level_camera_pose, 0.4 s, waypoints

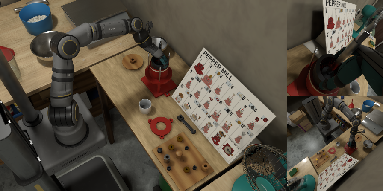R 74 1002 920, 19 96 20, 67 2 -74, 70, tips 13 -1 104, 17 81 105, 3 82 105. Base. Camera 1183, 0 81 58, 100 0 0
R518751480519596520567502426070t500500500i500500500m500500500 B500500500

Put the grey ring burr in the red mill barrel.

R519753480519596520567502426055t500528499i501482501m500492500
